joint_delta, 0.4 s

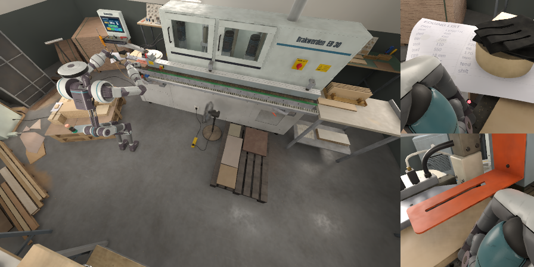R joints 85 22 -41 89 8 -83 108, 981 -132 914, 56 36 -74, 51 -86 -3, 0, tips 29 54 100, 26 56 152, 9 55 93. L joints 105 27 -56 58 46 -68 76, 1068 218 919, 20 -44 -87, -76 -63 15, 0, tips 29 -55 100, 26 -62 154, 9 -55 93. Torso joints 353. Base. Camera -952 -1359 2154, 54 5 -84, 12 -99 1

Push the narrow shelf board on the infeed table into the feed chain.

R501500501490501508499500t500501500i498512503 L496467491528467474554500t500500500i500501499 B500500501
